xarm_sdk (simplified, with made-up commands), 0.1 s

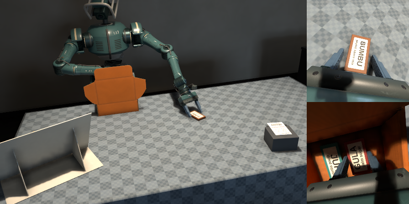R 478 -40 41, 26 0 -97, -2 -100 0, 50. L 718 439 18, 61 26 -75, 38 -93 -1, 74. Base. Camera 2188 -45 853, -89 14 -44, 19 98 -6
right.set_servo_cartesian([478.5, -39.7, 41.4, -179.8, -15.1, -1.2])
right.set_gripper_position(383)
left.set_servo_cartesian([717.8, 439.4, 18.0, -179.2, -41.4, 21.6])
left.set_gripper_position(572)
base.move(0.0, 0.0, 0.0)

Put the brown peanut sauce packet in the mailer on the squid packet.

right.set_servo_cartesian([479.0, -39.8, 23.4, -179.7, -15.4, -1.2])
right.set_gripper_position(353)
left.set_servo_cartesian([717.5, 439.4, 11.6, -179.2, -41.5, 21.5])
left.set_gripper_position(394)
base.move(0.1, 0.0, 0.0)
